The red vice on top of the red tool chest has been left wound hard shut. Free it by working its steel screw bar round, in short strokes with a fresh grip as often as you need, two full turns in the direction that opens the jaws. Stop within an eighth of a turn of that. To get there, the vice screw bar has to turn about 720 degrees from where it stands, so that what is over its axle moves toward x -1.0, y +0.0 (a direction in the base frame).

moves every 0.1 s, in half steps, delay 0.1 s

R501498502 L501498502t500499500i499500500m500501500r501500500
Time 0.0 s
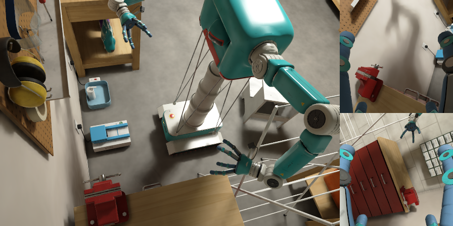C564 R489736457555520419426468442126t500427623i572500623m500572623r428500623e516734545 L578744319415532542544502590126t500573623i573500623m500427623r427500623e637662325

L493488501497500500500t500491500i491500500m500509500r509500500
L477472500490500500500t500488500i488500500m500512500r512500500
L454454500484502502500t500489500i489500500m500511500r511500500
L433444502479502509500t500492500i489500500m500511500r511500500
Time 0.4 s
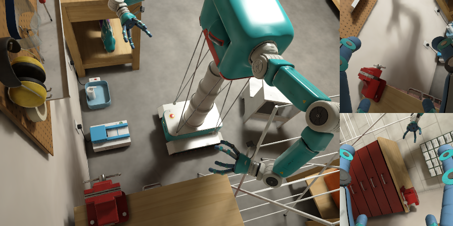C564 R489736457555520419426468442126t500427623i572500623m500572623r428500623e516734545 L574740318415534540545506589112t500563623i563500624m500437624r437500624e637660326

L414446501479504516500t500494500i489500500m500511500r511500500
L406456497484506525500t500495500i489500500m500511500r511500500
L407466494489508531500t500495500i489500500m500511500r511500500
L409474494495506532500t500494500i489500500m500511500r511500500
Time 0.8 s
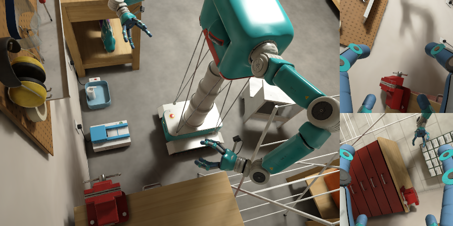C564 R489736457555520419426468442126t500427623i572500623m500572623r428500623e516734545 L555730318412526540546525585091t500555624i550500623m500450623r450500623e637658327

R502496499 L412480495497506532500t500492500i489500500m500511500r511500500
L415484498500504536500t500491500i489500500m500511500r511500500
L415488498501504537500t500491500i495500500m500505500r505500500
L419492500503502536500t500491500i496500500m500504500r504500500
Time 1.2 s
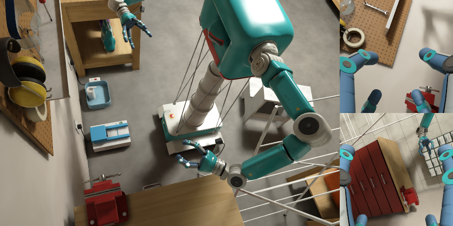C564 R489736457555520419425468442126t500427623i572500623m500572623r428500623e516734545 L538726317410507543543536583072t500547624i539500624m500461624r461500624e632673320

L418494503504500535500t500499499i496500499m500504499r504500499
R501498502 L417494504503498536500t500492498i485500496m500515496r515500496
L417496504501494534500t500495500i499500500m500501500r501500500
L417496504500490533500t500493500i494500499m500506499r506500499
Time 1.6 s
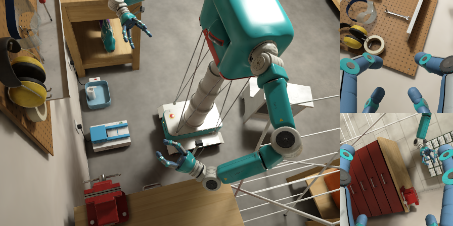C564 R489736457555520419426468442126t500427623i572500623m500572623r428500623e516734545 L519724318412482544532545583058t500539623i532500622m500468622r468500622e621693316

L424494501496484531500t500499501i506500502m500494502r494500502
L432494497492478526500i505500501m500495501r495500501
L444492496490474520500e456536512
L455488494491472517500e471530512
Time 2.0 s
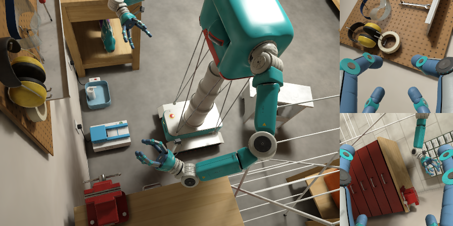C564 R489736457555520419426468442126t500427623i572500623m500572623r428500623e516734545 L500723317414461534509554584054t500535623i533500623m500467623r467500623e607709318

L462486494492468516500i501500500m500499500r499500500e479532512
L465484497495466516500
L467482503498468514500
L471484505501466512500
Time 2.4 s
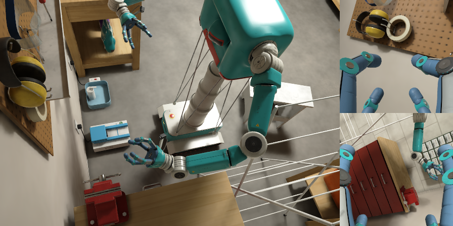C564 R489736457555520419426468442126t500427623i572500623m500572623r428500623e515734545 L492720316414452518485558580056t500535623i535500623m500465623r465500623e601716321

L472482504504466512500
L475482504503466510500
L475484504503464508500
L474486505505464506500
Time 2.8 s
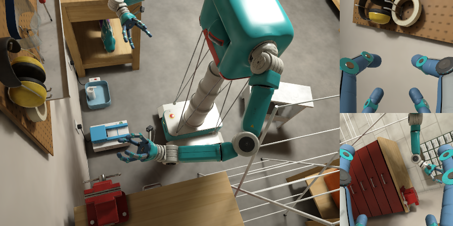C564 R489736457555520419426468442126t500427623i572500623m500572623r428500623e515734545 L484716316417444493458554573056t500535623i535500623m500465623r465500623e598725325

L474484505505464506500
L475482504504464505500
L475482504504464502500
L476482506506466501500e455522537
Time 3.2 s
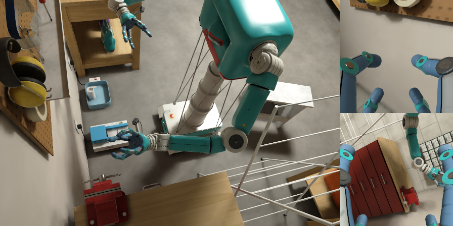C564 R489736457555520419426468442126t500427623i572500623m500572623r428500623e515734545 L478713316425441470437549560056t500535623i535500623m500465623r465500623e591734333

L476480506507466499500
L476478506507464499500
L478480507509464495500
L479478506511466494500
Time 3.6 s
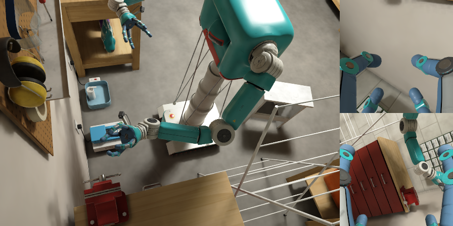C564 R489736457555520419426468442126t500427623i572500623m500572623r428500623e516734545 L473709317436443448423546544056t500535623i535500623m500465623r465500623e580738342

L482478506512468493500
L483478508513468490500
L483480508514470489500
L482480506516470488500
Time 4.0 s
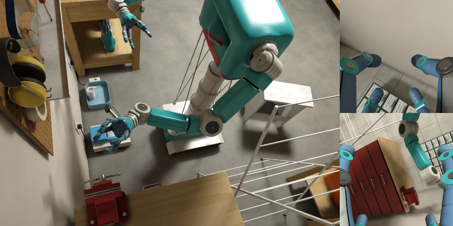C564 R489736457555520419426468442126t500427623i572500623m500572623r428500623e516734545 L469704317449452429417547528056t500535623i535500623m500465623r465500623e569739352

L482480506516472485500
L483478508516474485500
L485476507518474484500
L485476507519474482500
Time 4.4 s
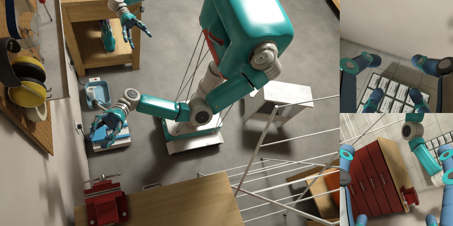C564 R489736457555520419426468442126t500427623i572500623m500572623r428500623e516734545 L465701318462467414417553517056t500535623i535500623m500465623r465500623e557733362

L486476508519476482500
L489474509521478481500
L493474508520478480500
L495474509520480480500
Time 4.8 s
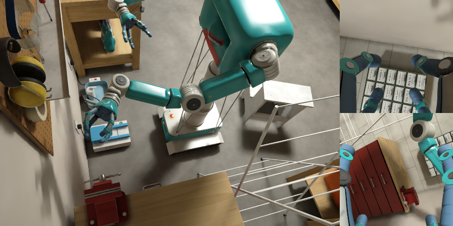C564 R489736457555520419426468442126t500427623i572500623m500572623r428500623e516734545 L462696319475485404423563511056t500535623i535500623m500465623r465500623e547722371

L497478510519484482500
L501484507513490487500
L502490503507494492500
L503494500
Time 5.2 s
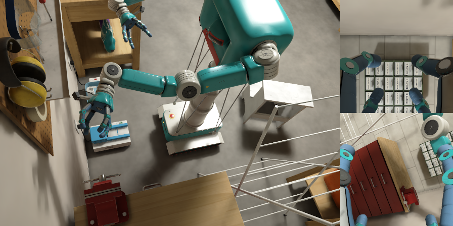C564 R489736457555520419426468442126t500427623i572500623m500572623r428500623e516734545 L461693320485499401429570510056t500535623i535500623m500465623r465500623e540709377

hold
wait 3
L503494500
L506494501
hold
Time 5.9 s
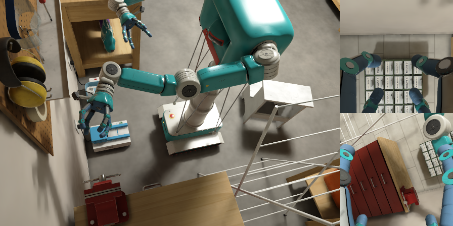C564 R489736457555520419426468442126t500427623i572500623m500572623r428500623e516734545 L461693320486500401430570510056t500535623i535500623m500465623r465500623e540707377

hold
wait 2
R503498500 L501498502
R503504500e502512496 L501502502e500504500
R503512500e504524495 L501510502e500514503
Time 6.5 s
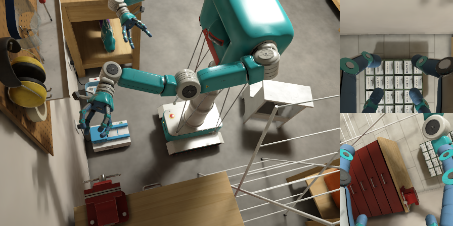C564 R489736457555520419426468442126t500427623i572500623m500572623r428500623e516734545 L461693320486500401430570510056t500535623i535500623m500465623r465500623e540708377

R503518500e505530494 L503518500e499524506
R501522502e504534495 L501522502e499530508
R501528502e504540495 L503528500e498536507
R503534500e502546493 L503536500e499542506
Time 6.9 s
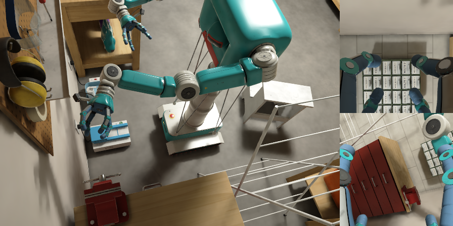C564 R489741457555520419426468442126t500427623i572500623m500572623r428500623e516740544 L461697320486500401430570510056t500535623i535500623m500465623r465500623e539712378

R502540499e502548493 L501540502e499544506
R502546499e504550495 L501546502e501548507
R501550502e505552494 L501550502e501552507
R501546502e505552494 L503548500e499550506
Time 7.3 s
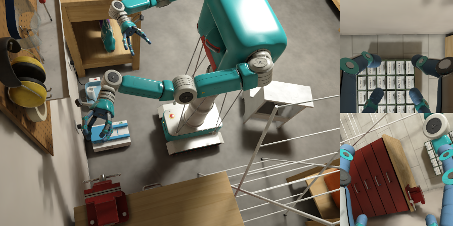C564 R489750456555520419426468442126t500427623i572500623m500572623r428500623e517750543 L461706320486500401430570510056t500535623i535500623m500465623r465500623e539722380

R503542500e504548495 L503542500e501548504
R503538500e503544498 L503538500e500544503
R503536500e502542499 L501536502e500542503
R503536500e502542499 L501534502e498542504
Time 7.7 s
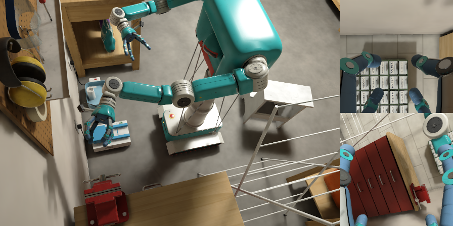C564 R489761457555520419426468441126t500427623i572500623m500572623r428500623e518761542 L461717320486500401430570510056t500535623i535500623m500465623r465500623e539733380

R503538500e500544497 L501536502e498546504
R501540502e500546497 L503540500e500548503
R501538502e500546497 L503538500502500499500e500548503
R503538500e500546497 L503538500e500546503
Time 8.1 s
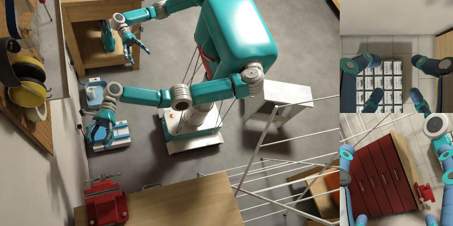C564 R489770457555520419426468441126t500427623i572500623m500572623r428500623e518771541 L461726320486500401430570510056t500535623i535500623m500465623r465500623e539742381

R503538500e500544497 L501536502e500546503
R503540500e500546497 L501540502e500548503
R502538499e500546497 L501538502e500548503
R502540499e500546497 L501540502e500550503
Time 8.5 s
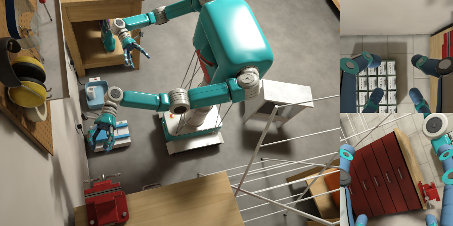C564 R489779457555520419426468441126t500427623i572500623m500572623r428500623e518781541 L461736320486500401430571510056t500535623i535500623m500465623r465500623e539753382

R501538502e499546498 L503540500e500550503
R501540502e502546499 L502542499e500550503
R503540500e502546499 L500540500e498548504
R503538500e500546500 L501536502e497548502
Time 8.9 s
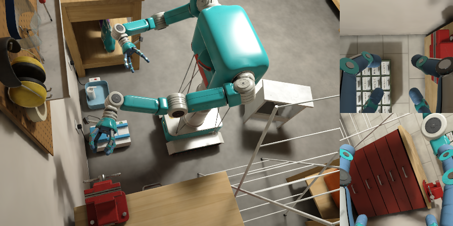C564 R489787457555520419426468441126t500427623i572500623m500572623r428500623e518791541 L461744320486500401430571510056t500535623i535500623m500465623r465500623e538764382

R501540502e499546498 L503538500e498552501
R500538500e499546498 L503540500e497552502
R502540499e499546498 L500540500e498552504
R503542500e500548500 L501540502e498552504
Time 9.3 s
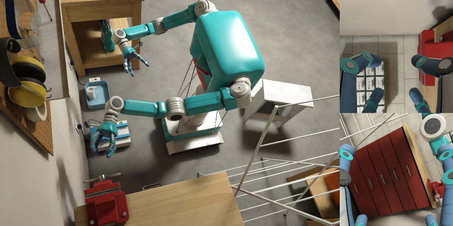C564 R489797457555520419426468441126t500427623i572500623m500572623r428500623e518802540 L461753320486500401430571510056t500535623i535500623m500465623r465500623e538774383

R501542502e500548500 L503542500e498554504
R501540502e499548498 L503540500e498552504
R502538499e499548498 L500538500e497552502
R503538500e499548498 L500538500e497552502
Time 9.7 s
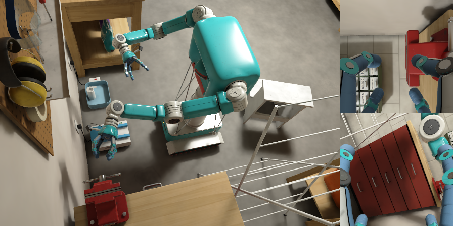C564 R489808457555520419426468441126t500427623i572500623m500572623r428500623e518812540 L461765320486500401430571510056t500535623i535500623m500465623r465500623e537786384

R501540502e500548500 L501540502e496554505
R501538502e498548501 L501538502e496554505
R503540500e497548500 L503538500e496554505
R502540499e499548498 L503540500e496554505
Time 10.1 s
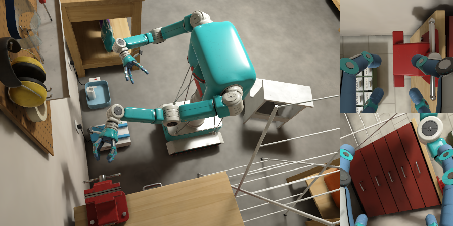C564 R489817457555520419426468441126t500427623i572500623m500572623r428500623e517823540 L461774320486500401430571510056t500535623i535500623m500465623r465500623e536797385

R500540500e499548498 L503540500e496554505
R501536502e497548500 L500536500e496552505
R503538500e498550501 L500538500e495554506
R503536500e498550501 L501536502e495554506
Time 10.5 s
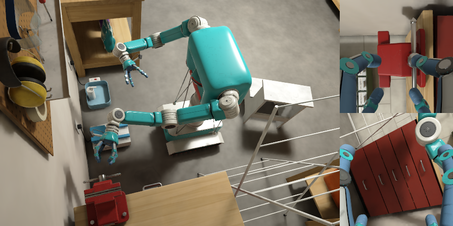C564 R489826457555520419426468441126t500427623i572500623m500572623r428500623e517834540 L461783320486500401430571510056t500535623i535500623m500465623r465500623e535809386

R501532502e496548501 L503530500e493552508
R501524502e496542501 L503522500e493546508
R502518499e497532500 L501518502e496534508
R502512499e499520498 L501512502e498522507
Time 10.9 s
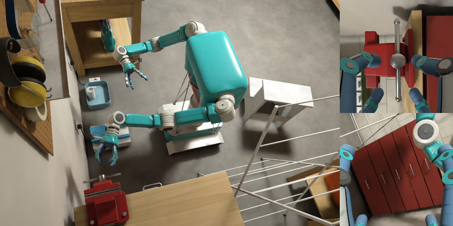C564 R489834457555520419426468441126t500427623i572500623m500572623r428500623e516844541 L461791320486500401430571510056t500535623i535500623m500465623r465500623e533820387

R501508502e502512499 L503504500e501512507
R501502502 L503500500500502500500e501506507
hold
hold
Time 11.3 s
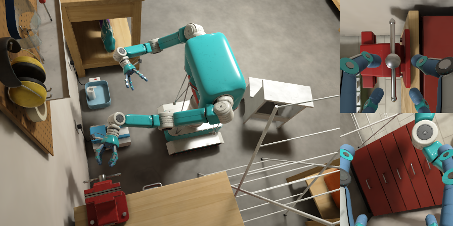C564 R489836457555520419426468441126t500427623i572500623m500572623r428500623e516847540 L461792320486500401430571510056t500535623i535500623m500465623r465500623e533823389

hold
R503500500
hold
R502504499 L503496500
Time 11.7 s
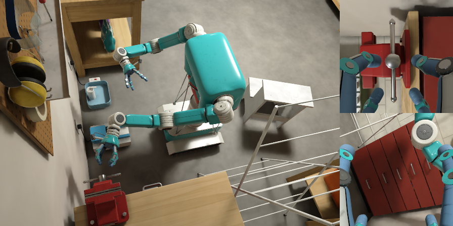C564 R489836457555520419426468441126t500427623i572500623m500572623r428500623e516847540 L461792320485500401430571511056t500535623i535500623m500465623r465500623e533823389

R500510500e502516496 Le494508499
R501518502e500528497 Le492514499
R501524502e499534498 L500496500e490518500
R502526499500500500500e499536498 L502492499500500503500e487518500
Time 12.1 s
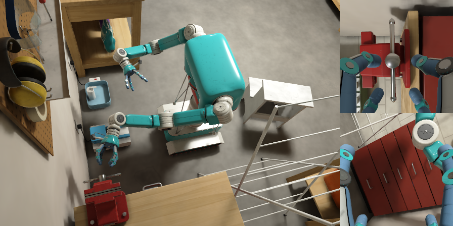C564 R489838457555520419426468441126t500427623i572500623m500572623r428500623e516850540 L461792320485500401430571511056t500535623i535500623m500465623r465500623e532824389

R502530499e497542500 L503494500e487524500
R500534500e497546500 Le484526499
R501538502e497548502 Le483526498
R501536502e497548502 L502492499e482524499
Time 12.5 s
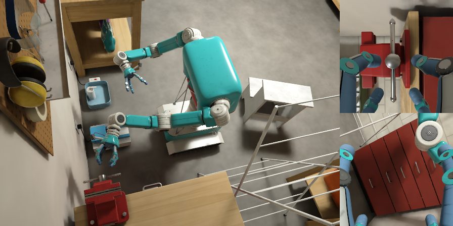C564 R489847456555520419425468441126t500427623i572500623m500572623r428500623e515859540 L461792320485500401430570511056t500535623i535500623m500465623r465500623e529830389

R501536502e497548502 L500494500e482524499
R503534500e496544501 Le484524499
R502532499e496540501 Le484522499
R500528500e496536501 L502498499e487520500
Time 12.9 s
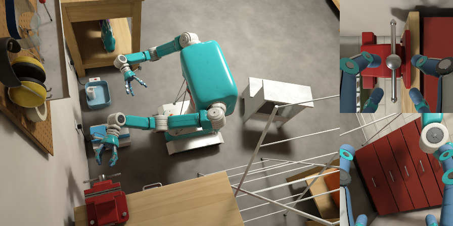C564 R489854457555520419426468441126t500427623i572500623m500572623r428500623e515870540 L461792320486500401430570510056t500535623i535500623m500465623r465500623e525835389

R501520502e497530502 Le489516499
R501514502e498522501 L501498502e492512499
R503508500e498514501 L501498502e494510499
L502500499499500498500
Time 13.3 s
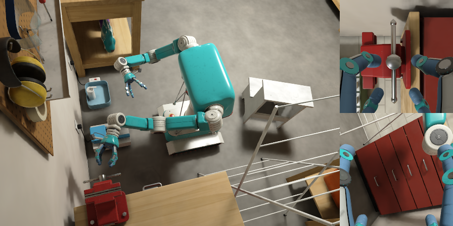C564 R489860457555520419426468441126t500427623i572500623m500572623r428500623e514876540 L461792320486500401429570510056t500535623i535500623m500465623r465500623e523838389

hold
R500498500
L501500502
hold
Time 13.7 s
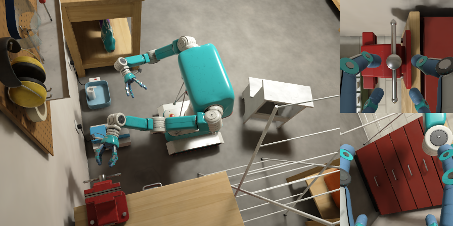C564 R489861457555520419426468441126t500427623i572500623m500572623r428500623e513877541 L461792320486500401430571510056t500535623i535500623m500465623r465500623e522839389

Lt500497500i497500500m500503500r503500500
L495496491500492500500t500494500i495500500m500505500r505500500
L488494479502484499500i495500500m500505500r505500500
L486492465500480497500t500498500i498500500m500502500r502500500
